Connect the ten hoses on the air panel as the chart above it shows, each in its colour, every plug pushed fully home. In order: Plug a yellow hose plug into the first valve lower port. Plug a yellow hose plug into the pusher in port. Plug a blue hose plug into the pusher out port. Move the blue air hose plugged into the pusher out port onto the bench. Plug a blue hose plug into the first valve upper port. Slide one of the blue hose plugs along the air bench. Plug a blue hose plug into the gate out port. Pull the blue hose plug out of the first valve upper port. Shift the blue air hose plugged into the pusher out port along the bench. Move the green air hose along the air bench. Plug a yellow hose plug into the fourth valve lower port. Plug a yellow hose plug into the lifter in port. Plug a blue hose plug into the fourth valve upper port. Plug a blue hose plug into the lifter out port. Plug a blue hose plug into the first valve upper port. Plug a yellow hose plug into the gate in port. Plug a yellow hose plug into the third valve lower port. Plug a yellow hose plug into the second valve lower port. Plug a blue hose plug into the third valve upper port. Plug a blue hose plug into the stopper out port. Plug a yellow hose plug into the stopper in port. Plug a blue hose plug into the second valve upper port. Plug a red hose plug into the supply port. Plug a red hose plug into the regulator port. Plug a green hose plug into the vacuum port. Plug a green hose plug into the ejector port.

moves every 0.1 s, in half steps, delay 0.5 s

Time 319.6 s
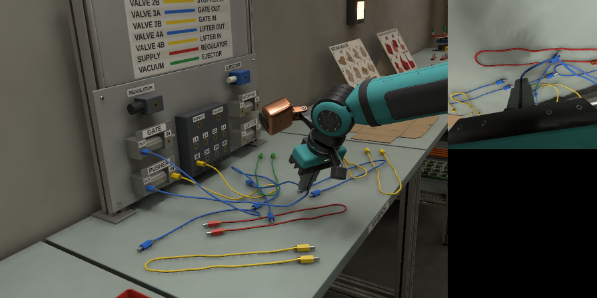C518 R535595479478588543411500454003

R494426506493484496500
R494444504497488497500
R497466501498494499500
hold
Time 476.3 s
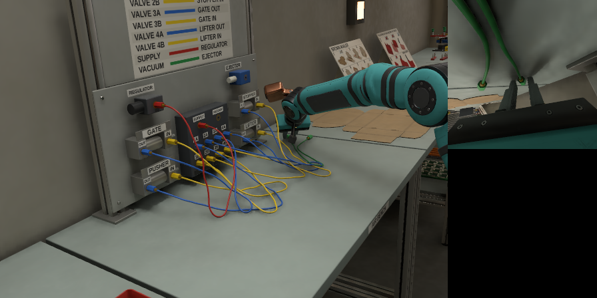C518 R548610627497568574400500496023

R506462496
R515430488
R525400477
R529376457500494500500
R521366437500488500500
R491374413500478500500
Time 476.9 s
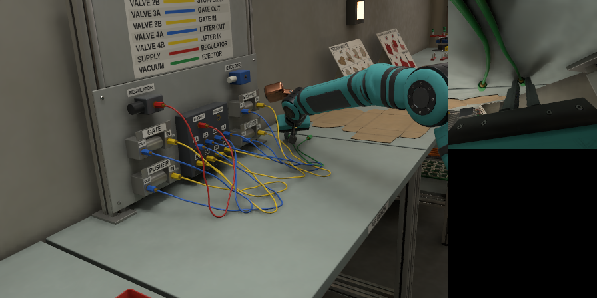C518 R548610627497568573400500496014

R459390396500470500500
R429412384498464499500
R414426378497460501500
R407438374497458501500
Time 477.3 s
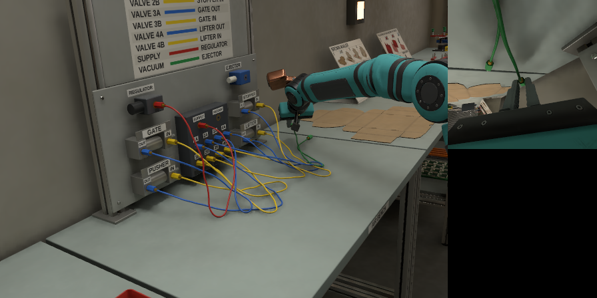C518 R551597624496568573400500495014

R401446372499454502500
R400456370499454502500
R398466369499454502500
R399478367499454502500
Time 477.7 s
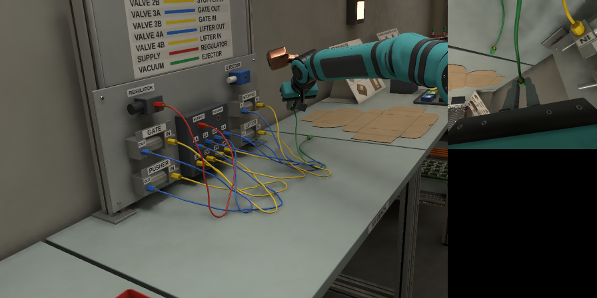C518 R547578608486568572402500481014

R398484365500454500500
R398492365498454499500
R397496366497454501500
R400506378497458501500
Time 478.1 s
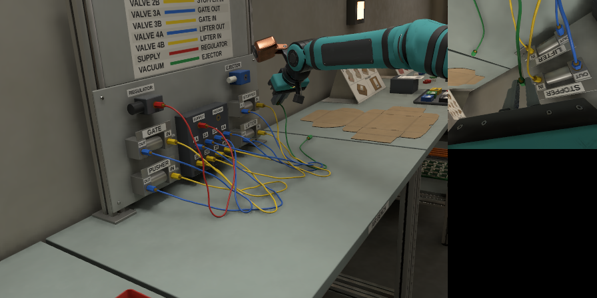C518 R531568587469568566410500457014

R408518396497462501500
R432528433499474502500
R458534469
R481526494
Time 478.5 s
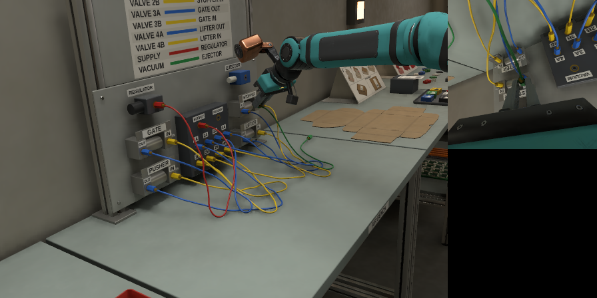C518 R514565565453568557423501436014

R494514500
hold
hold
hold
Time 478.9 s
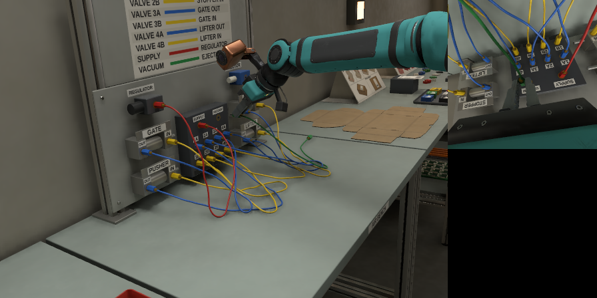C518 R498567547442568545439500421014

hold
hold
R494492511
R486488523501500498500
